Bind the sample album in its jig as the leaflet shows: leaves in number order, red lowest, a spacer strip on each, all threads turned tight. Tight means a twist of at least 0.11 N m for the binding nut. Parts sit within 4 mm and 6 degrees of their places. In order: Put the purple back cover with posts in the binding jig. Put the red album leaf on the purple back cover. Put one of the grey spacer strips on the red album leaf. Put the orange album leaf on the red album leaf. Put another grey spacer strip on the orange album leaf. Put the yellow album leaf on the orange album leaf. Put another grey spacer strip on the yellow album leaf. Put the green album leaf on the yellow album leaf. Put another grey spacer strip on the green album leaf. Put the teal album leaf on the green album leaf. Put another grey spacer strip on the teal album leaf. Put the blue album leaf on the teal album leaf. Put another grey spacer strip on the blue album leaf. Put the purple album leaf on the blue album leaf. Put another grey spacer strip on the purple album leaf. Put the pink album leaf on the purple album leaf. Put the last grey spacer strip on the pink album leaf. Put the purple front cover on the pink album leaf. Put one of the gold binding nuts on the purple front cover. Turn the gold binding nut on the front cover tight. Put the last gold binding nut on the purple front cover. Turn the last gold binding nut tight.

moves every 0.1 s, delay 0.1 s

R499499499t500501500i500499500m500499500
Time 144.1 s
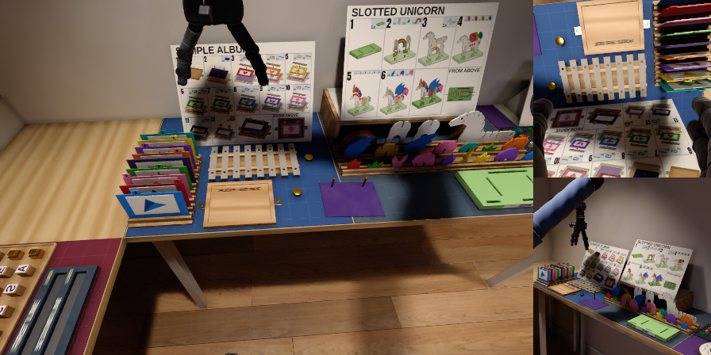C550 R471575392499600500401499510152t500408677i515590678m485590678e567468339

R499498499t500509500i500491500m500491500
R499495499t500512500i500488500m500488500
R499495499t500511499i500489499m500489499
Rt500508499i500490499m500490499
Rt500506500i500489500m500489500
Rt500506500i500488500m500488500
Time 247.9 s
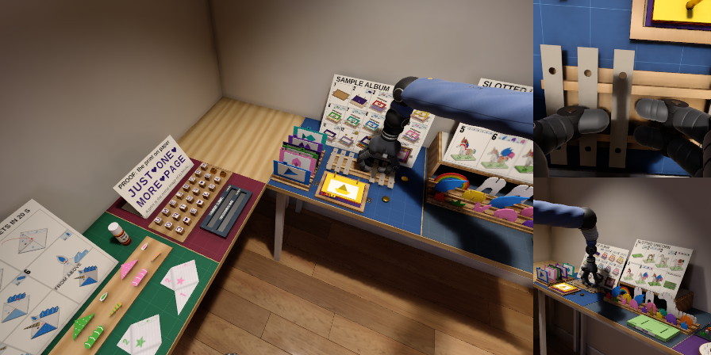C550 R608702433500600499409500542025t500476658i515523660m485523660e639575337

Rt500502501i500497500m500497500
Rt500504501i500495500m500495500
Ri500495500
Rt500503501i500495500m500495500
R499500499t500502501i500495500m500495500
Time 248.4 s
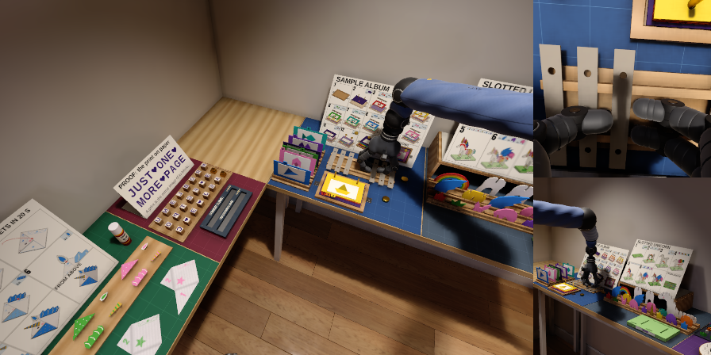C550 R608702433500600500409500542016t500480658i515519660m485519660e639575337

Rt500502501i500495500m500495500
Rt500498501i500499500m500500501
Rt500500499i500499498m500500499
Rt500502498i500498498m500499499
hold
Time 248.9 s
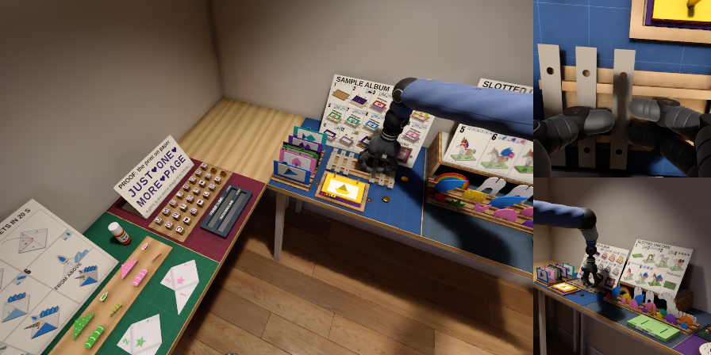C550 R608702433500600500409500542013t500481658i515516659m485516660e639575337

Rm500498500
Ri500498500
hold
Rt500503499
R500498499
R500496499
R499491499500499500500
R498485499500497500500
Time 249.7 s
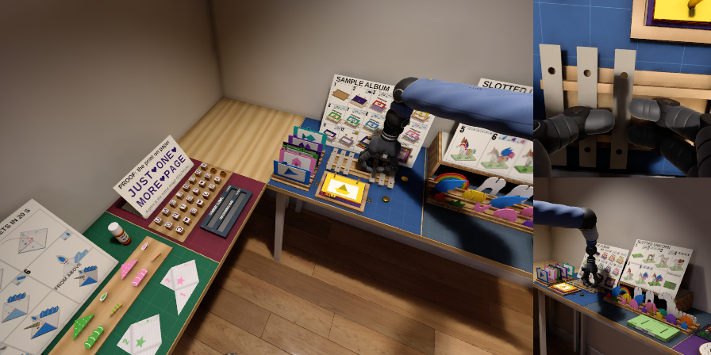C550 R608701433500600500409500542013t500481658i515516660m485516660e639574337

R495480498500491500500
R491477497499484500500
R485476494499476500500
R477476492500469501500e498482504
R468478486500464501500i500497499m500497499e497479505
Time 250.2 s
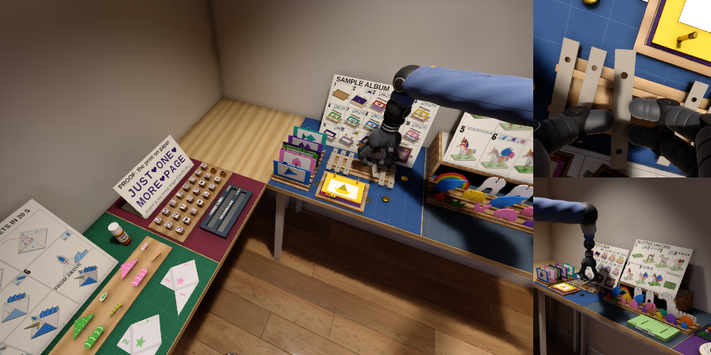C550 R601690431499600499400499506013t500481658i515516660m485516660e641566337

R461477483500461501500
R458481480500461500500
R459487479501462500500
R463495478501464500500
R469502478500466500500e494494505
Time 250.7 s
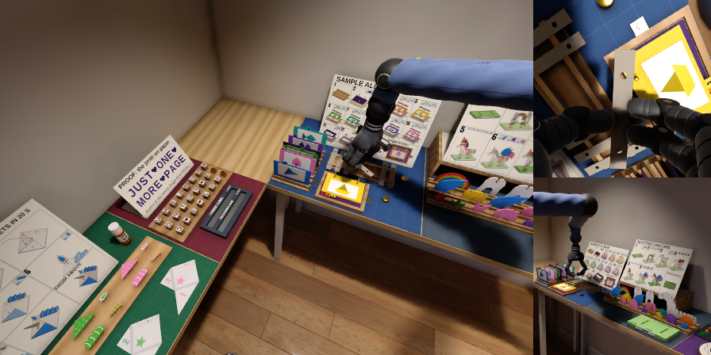C550 R580682421500600501422501438012t500481658i515516660m485516660e640557338

R476509481499469500500
R484513484499473500500
R492513488499481500500
R496508492500488500500
R499504495500494500500
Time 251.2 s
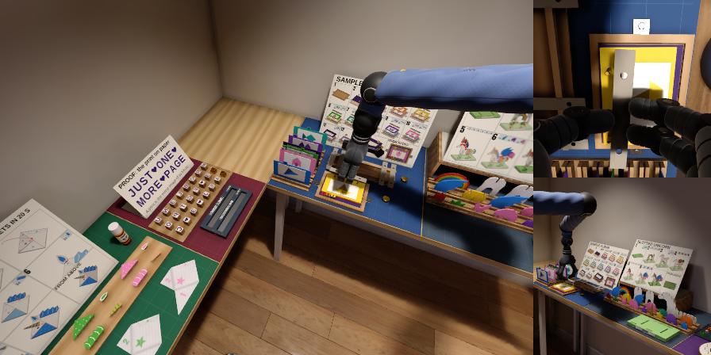C550 R573688414500600500456500410012t500481658i515516660m485516660e638556340

hold
hold
hold
R500499504
R502500509
R503500511
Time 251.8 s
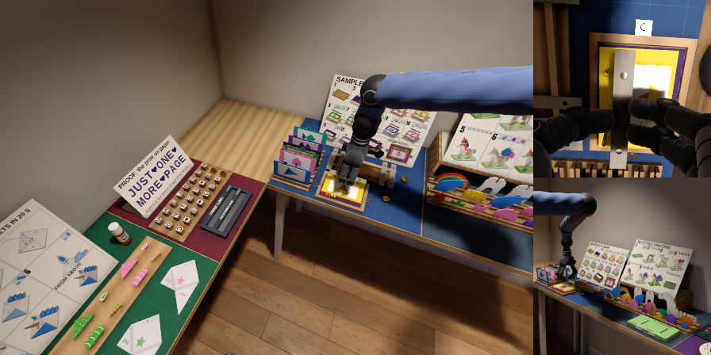C550 R573689415500600500457500410012t500481658i515516660m485516660e637557341

R502500510500500499500
R501500505
R500500500
R500500499
R499501499
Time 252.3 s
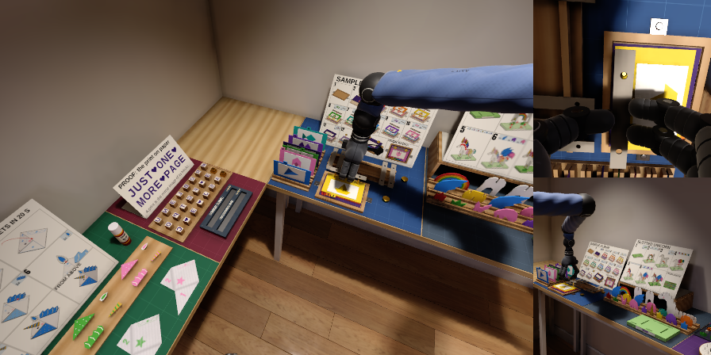C550 R575690418501600500457500409012t500481658i515516660m485516660e635557342

R499503499
R499503500
R499504500
R499505499
hold
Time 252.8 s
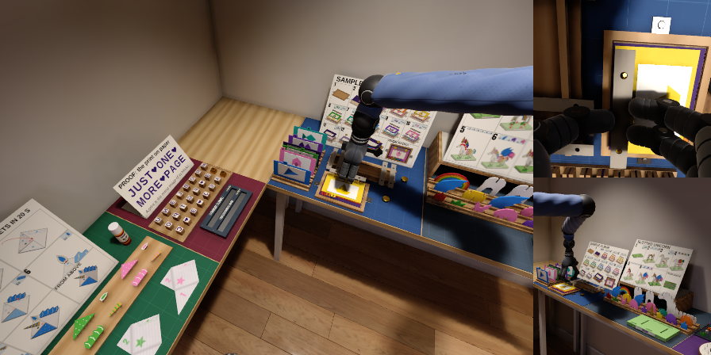C550 R575692418501600500457500410012t500481658i515516660m485516660e635559342

hold
hold
R498503499
R498508499
R499511499
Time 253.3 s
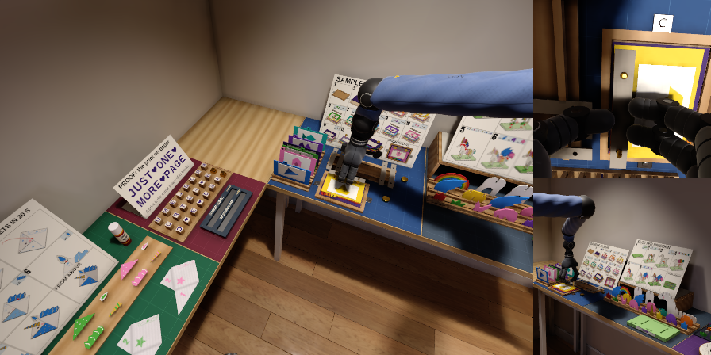C550 R574695418501600500457500410012t500481658i515516660m485516660e634561342

R499509499i500499500e495506504
R499504499t500501500m500499500
Rt500499500i500501500m500501500
R500499499t500497500i500502500m500502500
Rt500496500i500504500m500504500
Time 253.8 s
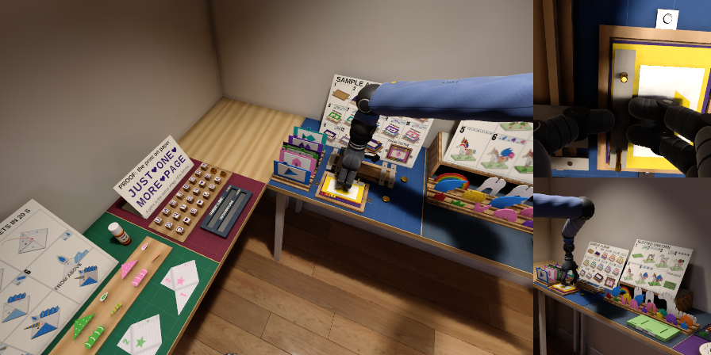C550 R575699418501600500457500410014t500480658i515516660m485516660e634562343

Rt500492500i500509500m500509500
Rt500495500
Rt500497500
hold
hold
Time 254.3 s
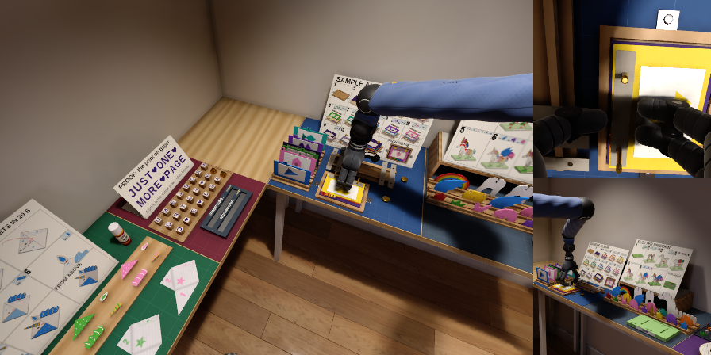C550 R575699418501600500457500410030t500473658i515525660m485525660e634562343

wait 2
R499497499
R499493499
R499487499
R499473499
R499462499
R499472499
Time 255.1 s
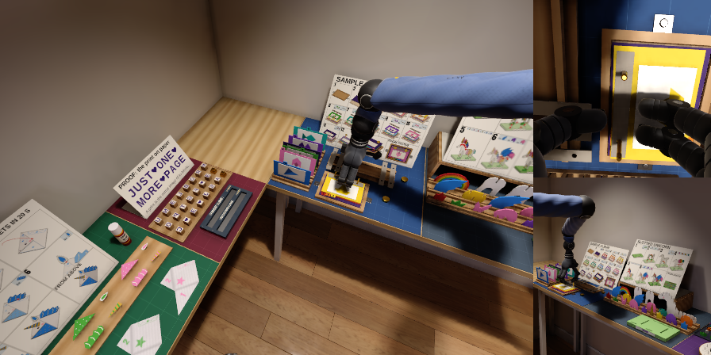C550 R574690418501600500457501410030t500473658i515525660m485525660e636556341

hold
hold
hold
Rt500500501i500501500m500501500
Rt500493508i500508507m500508507
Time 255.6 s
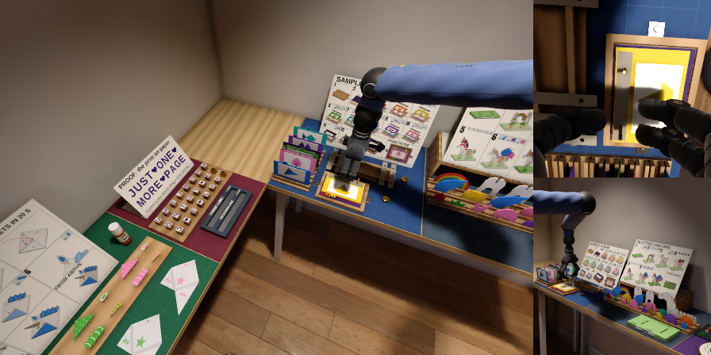C550 R575686418501600500457500410030t500473658i515525660m485525660e636555341

Rt500475517i500528517m500528517
Rt500450518i500550518m500550518
Rt500447510i500553509m500553509
hold
Rt500483497i500517497m500517497
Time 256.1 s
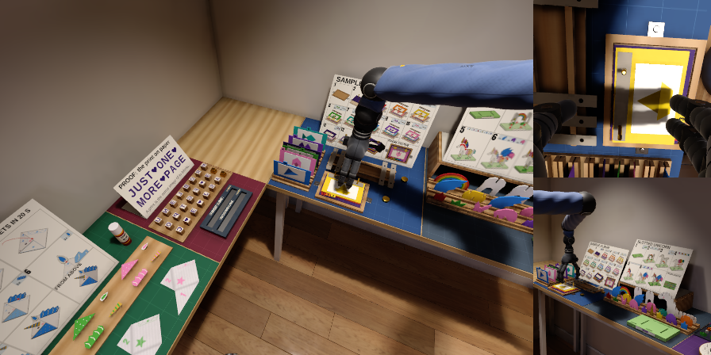C550 R575686418501600500457500410140t500418679i515581680m485581680e636555341

Rt500494498
hold
R499497499500501500500t500503499i500496500m500496500
R498493500500506502500t500512500i500488500m500488500
R497488500500512504500t500512500i500488500m500488500
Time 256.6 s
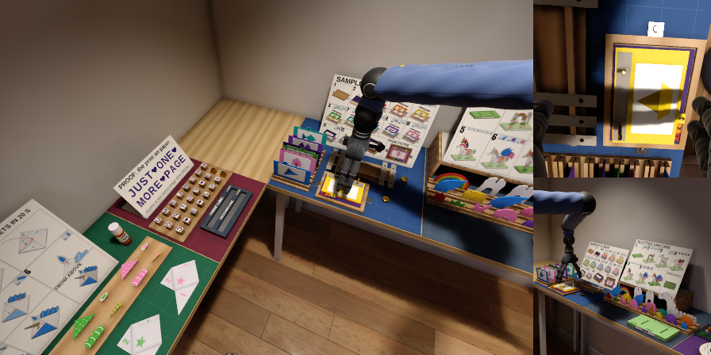C550 R574686418500600500456500410152t500411677i515587678m485587678e637555341

R495481501500521506500t500510500i500489500m500489500
R493474503499529507500t500507500i500489500m500489500
R491473504499533508500t500506500i500489500m500489500
R488474505499534508500t500506500i500489500m500489500
R487477506498534506500t500506500i500489500m500489500
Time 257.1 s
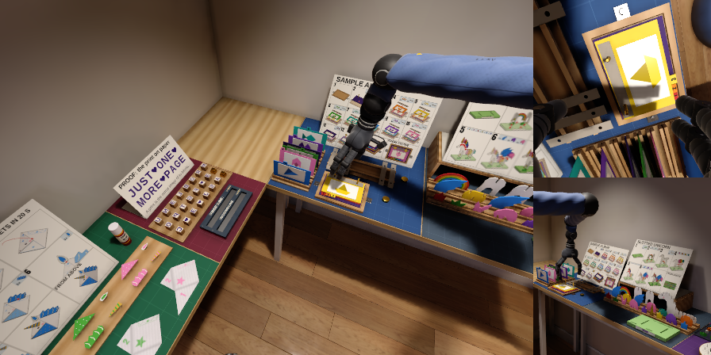C550 R571674420488599502419491442119t500427677i515568678m485568678e644557335

R484480506498534505500t500507500i500489500m500489500e501499499
R481483506498534504500t500508500i500489500m500489500
R480483507498534503500t500509500i500488500m500489500
R479487507498534503500t500509500i500488500m500488500
R478489508499533502500t500509499i500488500m500488500
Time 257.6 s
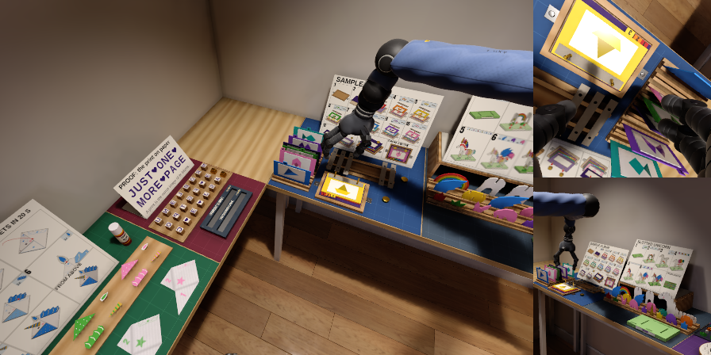C550 R562665425483598508402483504090t500438677i515550678m485551678e642559336

R477491508499532501500t500509500i500488500m500488500
R477493508499532501500t500509500i500488500m500488500e484504513
R475495509500533501500t500511500i500488500m500488500e481504515
R474496510500535501500t500511500i500487500m500487500e477496518
R472498510500536501500t500512500i500487500m500487500
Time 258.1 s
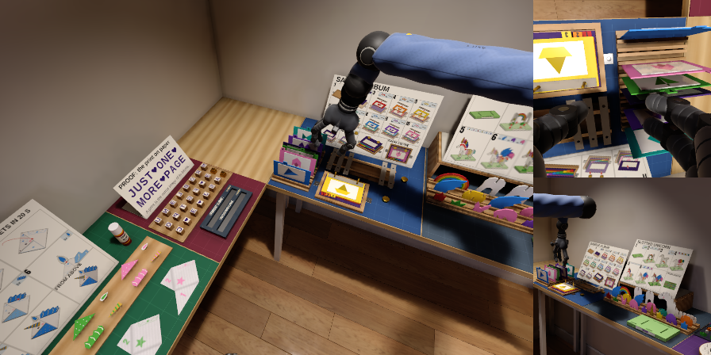C550 R549661430488598515424481562056t500454677i515532678m485532678e633559343

R472498511500536500500t500512500i500487500m500487500
R472501510500536500500t500513500i500487500m500487500e465486522
R472502510500536501500t500513500i500494500m500494500
R473501511500536501500t500513499i500495499m500495499
R475505511500535501500t500513499
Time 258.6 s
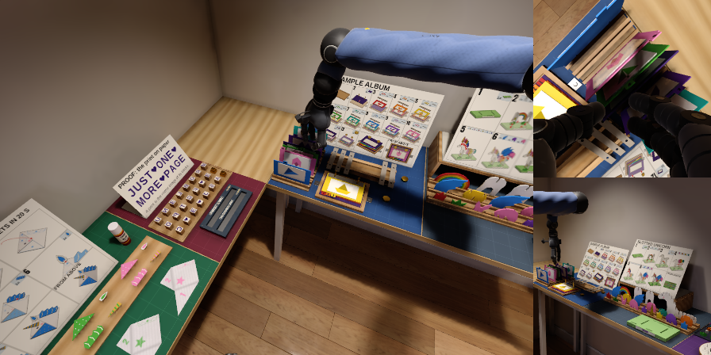C550 R535662437499598518482482597020t500473677i515516679m485516679e615557355

R476505511500535501500t500502499i500496499m500496499e460492518
R477505510500533502500t500502499i500495499m500495499e462491516
R482501508501525501500t500502500i500501500m500501500
R488502503500517500500t500504500i500500499m500500499
R495500501500509500500t500504499i500499499m500499499
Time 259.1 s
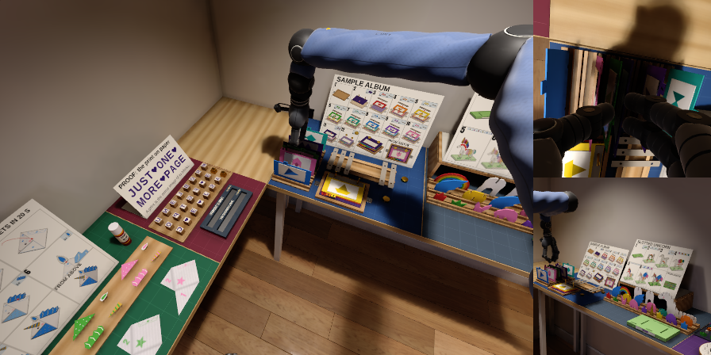C550 R525665443507599516538483591008t500481676i515512677m485513677e599557362

Rt500500501i500501501m500501501
R499499499t500501500i500500501m500500501
Rt500503499i500498500m500498500
Rt500501500i500499500m500499500
Rt500502499i500498499m500498499
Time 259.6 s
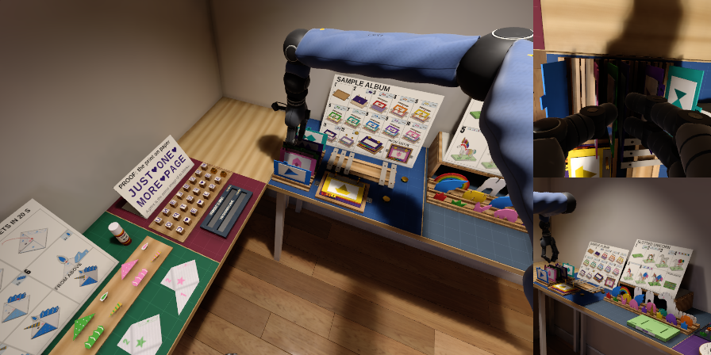C550 R524666443507599515542483589004t500485675i515511678m485512678e597557362

R499500498t500499501i500501500m500501500
R497502495t500500501i500502501m500502501
R496504492
R495504491
R496507493i500501500
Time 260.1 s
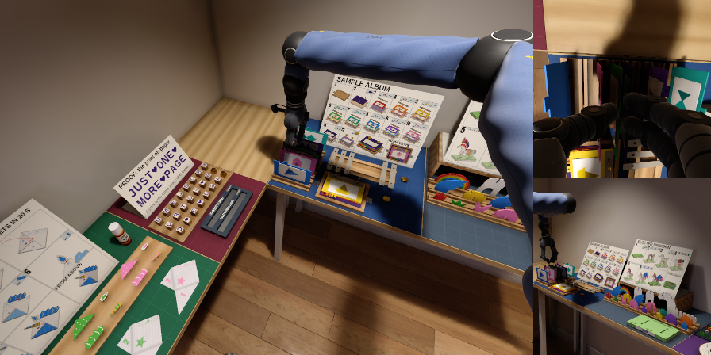C550 R523667441507599515542483589006t500485676i515513678m485513678e598559362

R498512497
R500512500
R501506503
R501500505
R502498506
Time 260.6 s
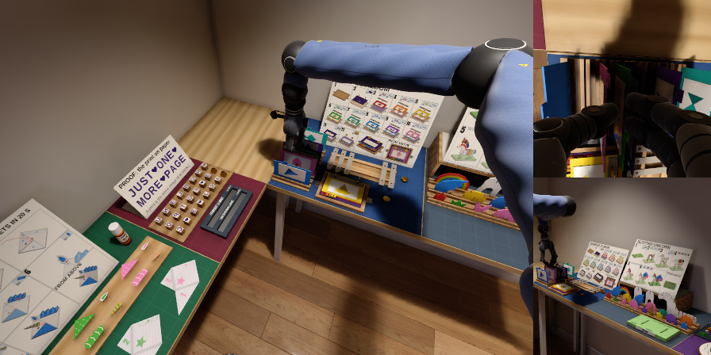C550 R523672441507599515542483589006t500485677i515513678m485513678e597562362

R501499504
R499502500
R498503496
R498502496e499501500
R498501496
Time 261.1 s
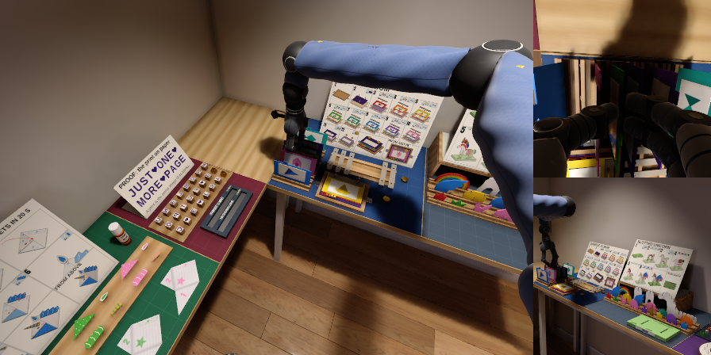C550 R523674442507599515542483589006t500485677i515513678m485513678e597562362

R498501496
R498503497
R499503499
R499504499
R499504499
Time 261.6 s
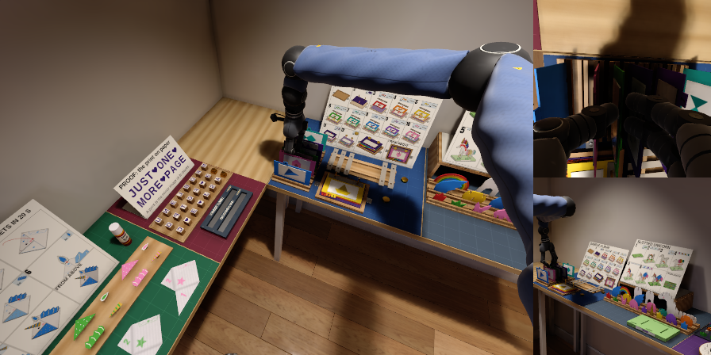C550 R523676441507599515542483589006t500485677i515513678m485513678e597564362

R499502499
hold
R499500499t500503501i500496500m500495500
Rt500504500i500495500
Rt500504500i500495500m500494500
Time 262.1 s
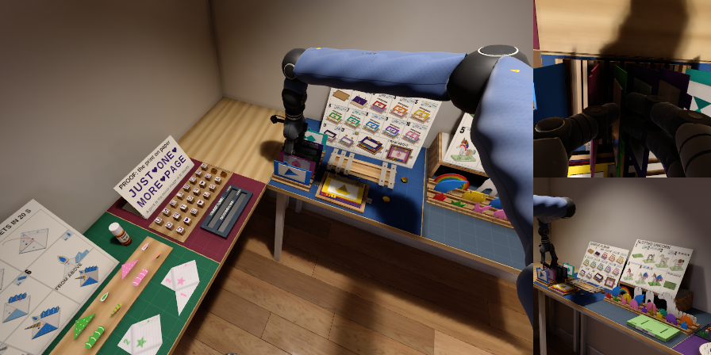C550 R523678441507599515542483589001t500488677i515511678m485511679e597565362

Rt500505498i500497498m500496498
Rt500514493i500490495m500489494
Rt500523488i500483492m500482491
Rt500524486i500481491m500480490
Rt500524487
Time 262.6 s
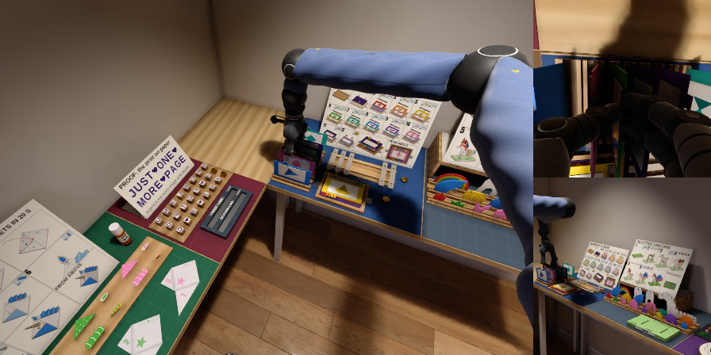C550 R523678441507599515542483589000t500490676i515510678m485510678e597565362

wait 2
R499495499
R499489499499500501500
R500477500495500502500e496485502
R500466500491500504500
R499453500488500505500e487455504
R501446500488499505500e481434503
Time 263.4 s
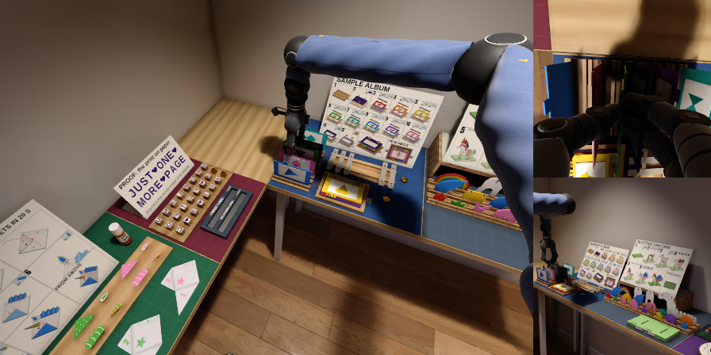C550 R523667441502600506543494590000t500490676i515509677m485509677e595552363

R507445498494493502500e490430496
R516454491501487499500e508447490
R528466486507478496500e529463483
R535478482510471494500e538471479
R536486479512468493500e541474476
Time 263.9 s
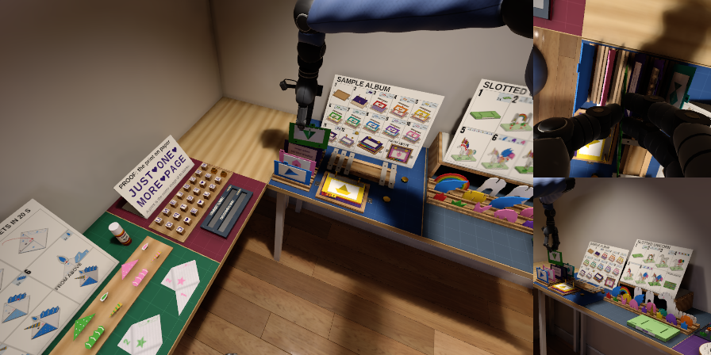C550 R533643437503600507517493598000t500490676i515509677m485509677e605523355

R532489478512467491500e543486476
R529493477512468489500
R527496476512469488500
R526498476513470487500
R524500475513471485500e531492477
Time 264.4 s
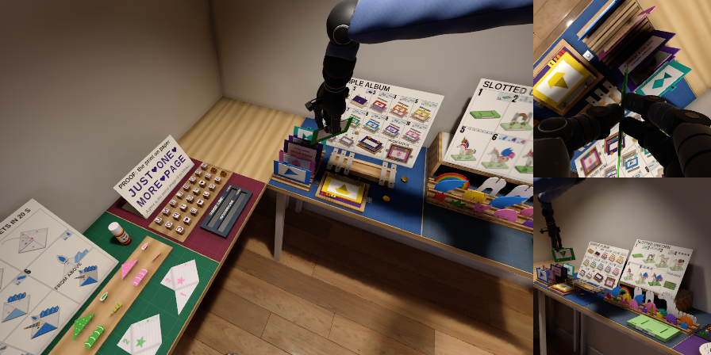C550 R550639426509593534455473585000t500490676i515509677m485509677e626516341

R523503474514471482500e525494480
R522506474515471479500e529510482
R520508474514472478500e530524485
R518510475513475477500e531535487
R515513477513477476500e525538491
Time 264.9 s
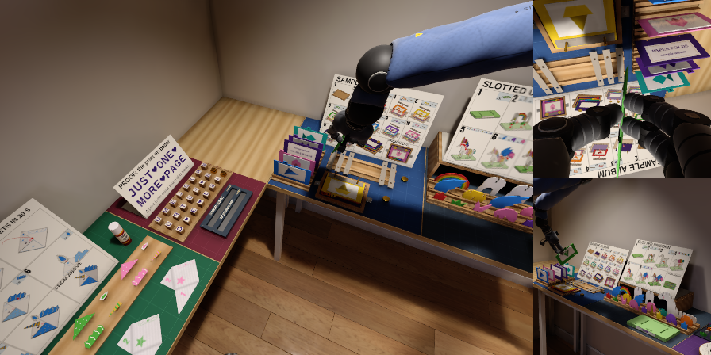C550 R562642413515576564410484540000t500490676i515509677m485509677e641522332

R513515478512479474500
R512517478512480472500
R510519478511481470500
R509522478509484469500e494526509
R507522481508486469500e488530517
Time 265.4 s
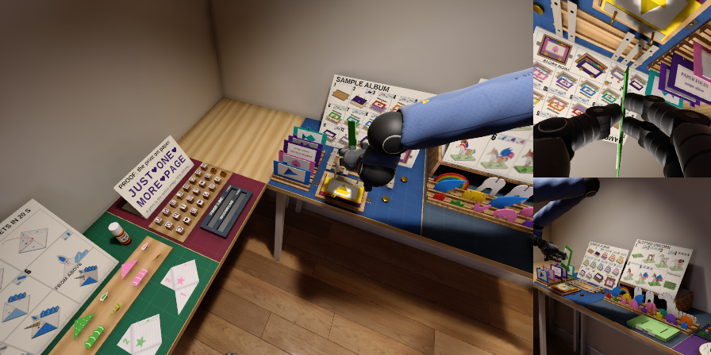C550 R570651402519552583405530503000t500490676i515509677m485509677e643536333

R503520485506490473500e498541507
R500517489504493478500e507544499
R501516489503495481500e502536500
R498515491502495481500e496532504
R497517493501496478500e497537502
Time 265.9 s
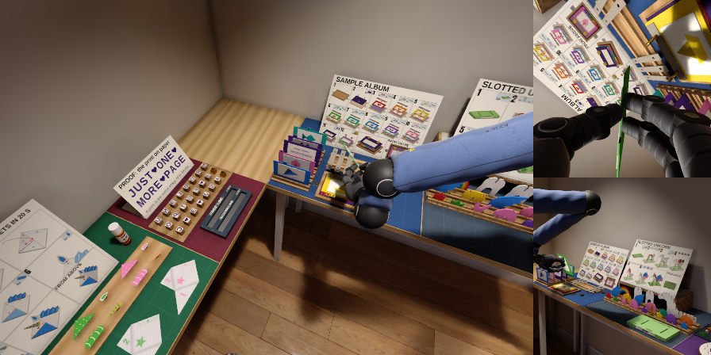C550 R573661396525536590429569492000t500490676i515509677m485509677e648560331

R496522493500496475500e495541502
R496524493499496474500e493543500
R495524496497497473500e493547498
R494524497495499473500e493547497
R495520498495500478500e493537497
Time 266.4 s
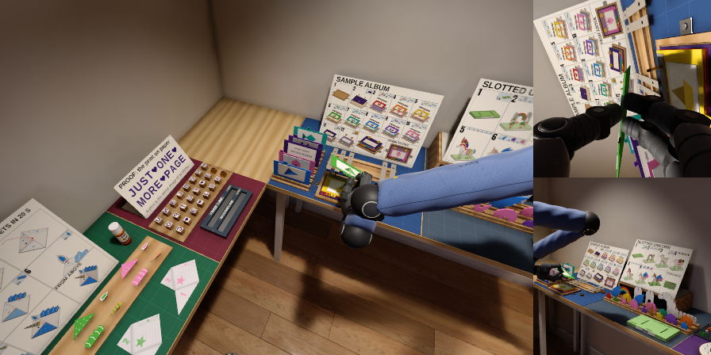C550 R572674393535527590470594484000t500490676i515509677m485509677e647587327

R495514499497500484500e492524499
R497506500499500492500e494510502
R498501499e497500503
R499499499500499500500e499496503
hold
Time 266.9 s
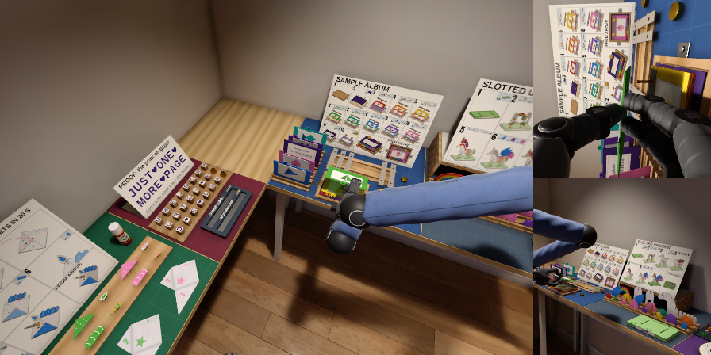C550 R571680393540524589489597479000t500490676i515509677m485509677e645594327

hold
R500501501
R500504503500500499500
R500505504500500498500
R500505503
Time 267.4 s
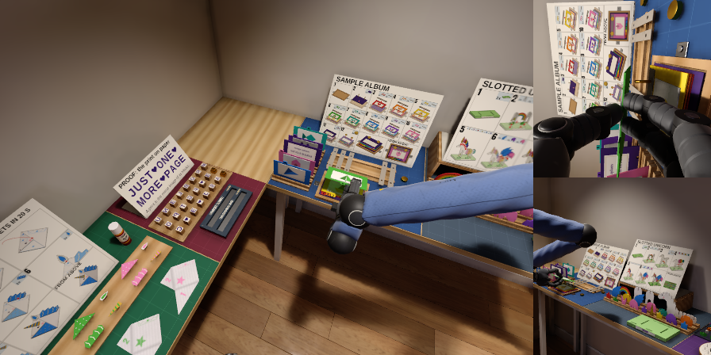C550 R572681394539523589490597479000t500490676i515509677m485509677e644594328

R499505501
R499505499
R500506498
R500506499
R499504501
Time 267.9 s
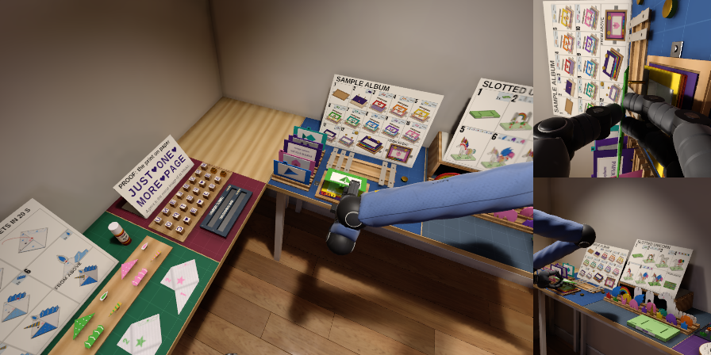C550 R572685395540523589491597479000t500490676i515509677m485509677e642595330

R499501501
R499499501
R499498502
R499499501
R498499499
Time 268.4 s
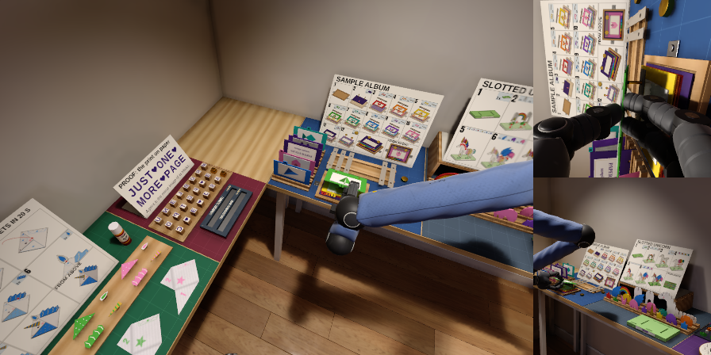C550 R572686396540523589491597479000t500490676i515509677m485509677e641595331

R498499498
R498499498
R498500498
R499501499
R500502500
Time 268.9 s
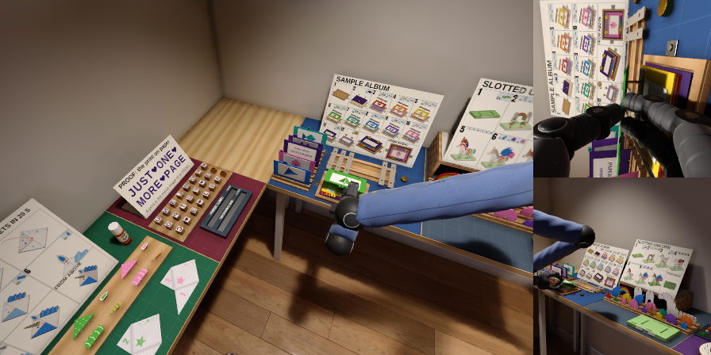C550 R572686395540523589490597479000t500490676i515509677m485509677e641595330

R500503501
hold
hold
hold
hold
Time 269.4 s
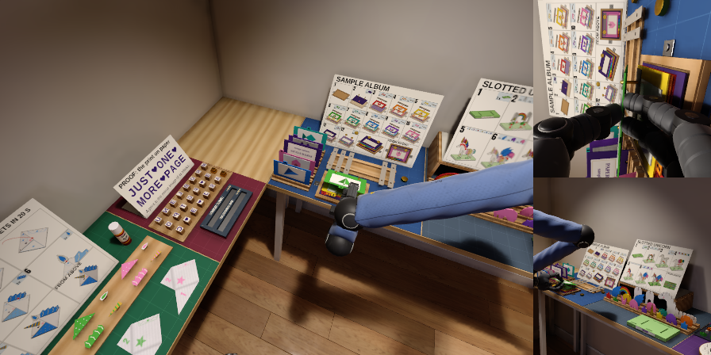C550 R572688396540523589490597479000t500490676i515509677m485509677e640595331

R499506500
R499511500t500518491i500487494m500486494
R499507500t500506497i500495498m500495498
Rt500499500i500501500m500501500
Rt500498500i500502500m500502500
